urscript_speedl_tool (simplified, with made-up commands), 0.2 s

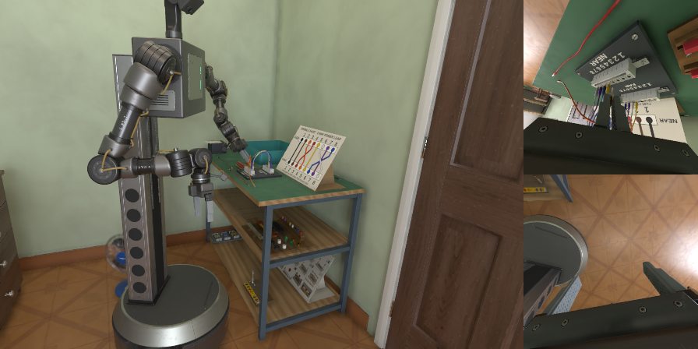R -189 461 1001, 10 98 -20, 52 -22 -82, 110. L -57 402 1629, 60 73 -33, 49 0 87, 5. Base. Camera 1265, 1 28 96, 100 -5 0

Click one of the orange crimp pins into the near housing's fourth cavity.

right: speedl(in_tool([0.000, 0.000, 0.000, 0.00, 0.00, 0.00]), a=5)
right: rq_move(0)
left: speedl(in_tool([0.004, 0.001, 0.004, 0.00, 0.00, 0.00]), a=5)
left: rq_move(255)
set_base([0.000, 0.000, 0.00])
